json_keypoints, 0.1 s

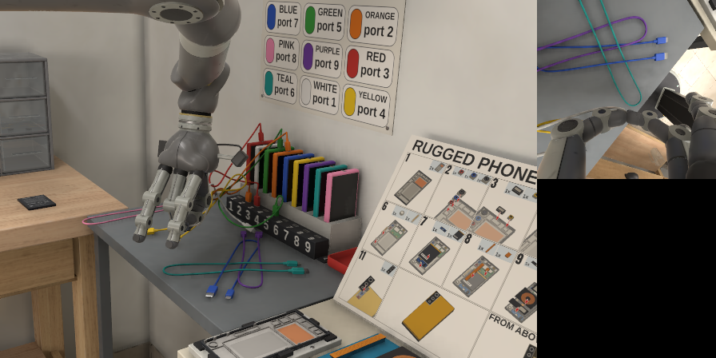R 502 -129 71, -20 -5 -98, -95 -24 21, 0, tips 0 -12 159, 30 103 172, 0 7 161, -30 103 173. Base. Camera -263 -810 473, 80 53 -29, 56 -83 4
{"arm": {"points": [526.3, -123.4, 188.0, 511.5, -126.7, 68.6, 492.5, -131.5, 72.7], "thumb": [0.0, -11.6, 158.7], "index": [30.3, 102.7, 172.3], "middle": [0.0, 7.5, 161.1], "ring": [-30.3, 102.7, 172.6]}, "base": [0.0, 0.0, 0.000]}

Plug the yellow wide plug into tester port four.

{"arm": {"points": [525.8, -125.0, 187.9, 511.0, -128.6, 68.4, 492.0, -133.6, 72.6], "thumb": [0.0, -7.6, 156.4], "index": [30.3, 102.6, 172.4], "middle": [0.0, 1.4, 157.9], "ring": [-30.3, 102.7, 172.7]}}
